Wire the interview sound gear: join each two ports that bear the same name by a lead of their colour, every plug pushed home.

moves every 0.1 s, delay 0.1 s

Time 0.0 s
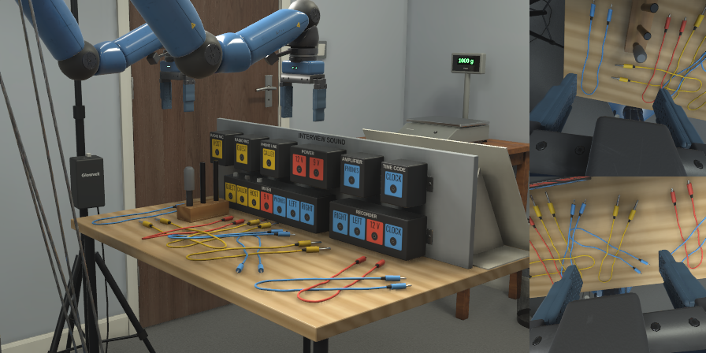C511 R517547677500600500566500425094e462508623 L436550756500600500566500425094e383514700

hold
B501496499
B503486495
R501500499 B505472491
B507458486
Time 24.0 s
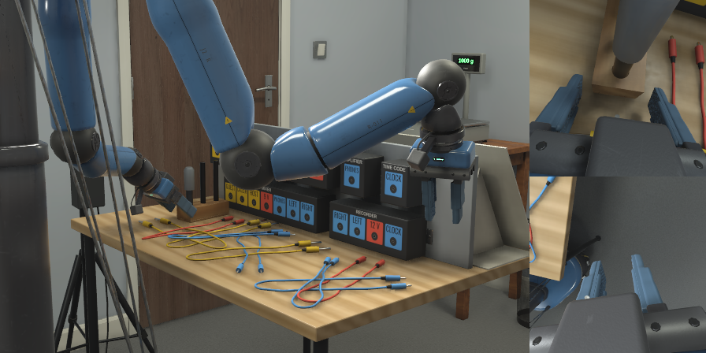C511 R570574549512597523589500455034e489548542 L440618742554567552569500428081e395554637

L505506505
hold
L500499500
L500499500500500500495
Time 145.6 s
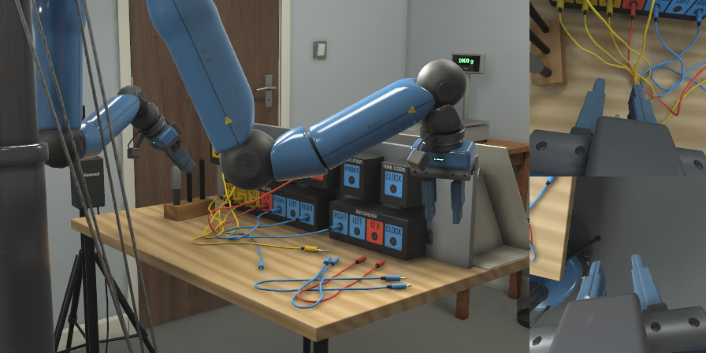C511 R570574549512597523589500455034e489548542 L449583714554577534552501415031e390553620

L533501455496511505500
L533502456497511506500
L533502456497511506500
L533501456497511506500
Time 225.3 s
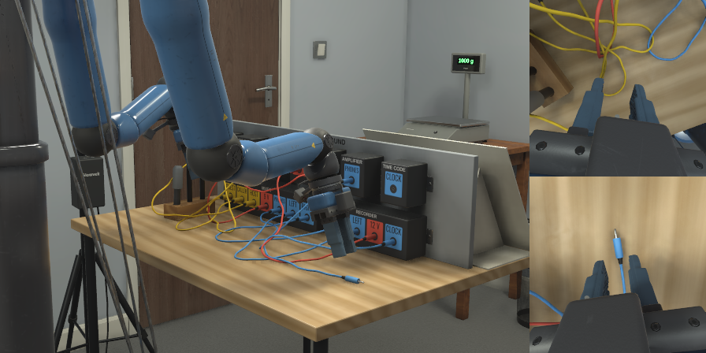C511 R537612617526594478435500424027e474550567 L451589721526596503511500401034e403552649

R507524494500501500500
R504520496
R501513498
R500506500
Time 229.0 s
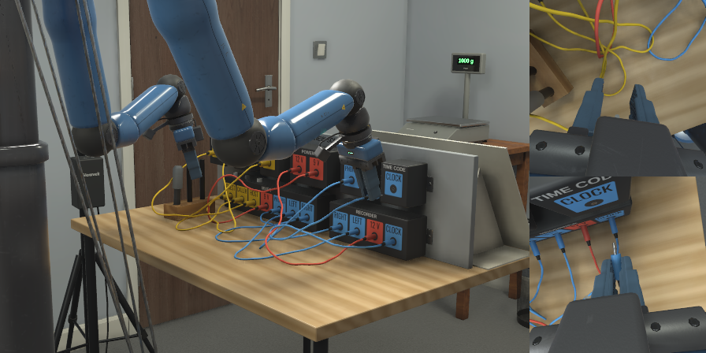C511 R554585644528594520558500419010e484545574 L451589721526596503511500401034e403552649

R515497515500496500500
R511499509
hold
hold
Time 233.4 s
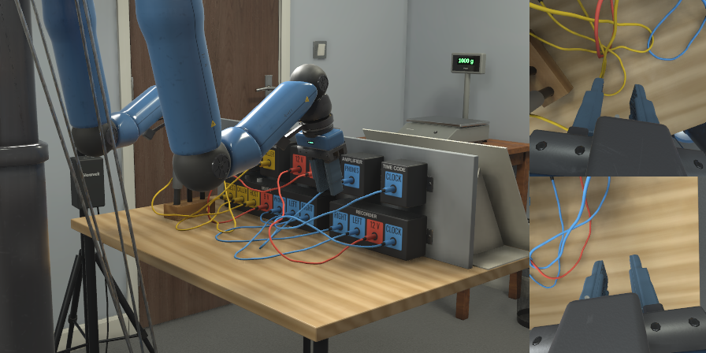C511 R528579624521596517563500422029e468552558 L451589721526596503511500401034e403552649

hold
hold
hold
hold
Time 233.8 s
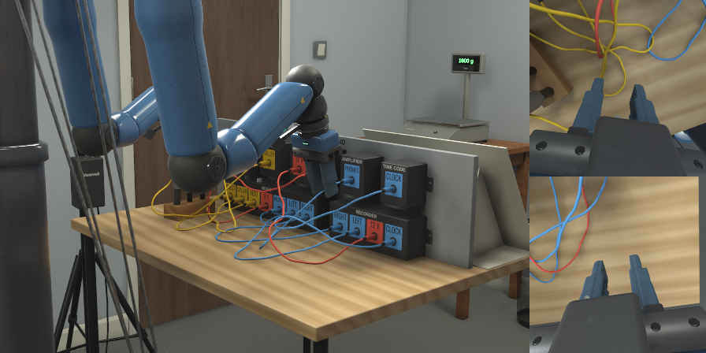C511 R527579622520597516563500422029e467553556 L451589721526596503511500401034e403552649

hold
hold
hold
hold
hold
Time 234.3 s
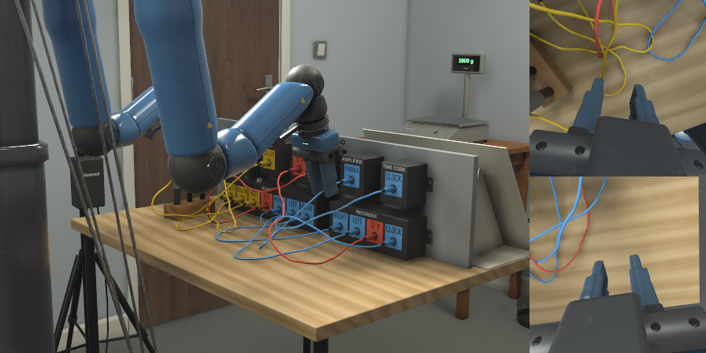C511 R527579622520597516563500422029e467553556 L451589721526596503511500401034e403552649

hold
hold
hold
hold
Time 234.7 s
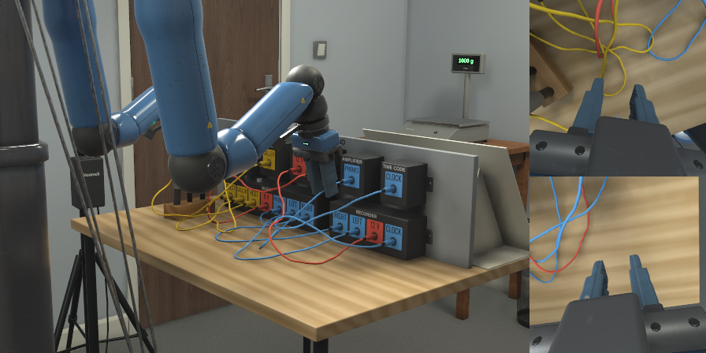C511 R527579622520597516563500422029e467553556 L451589721526596503511500401034e403552649

done
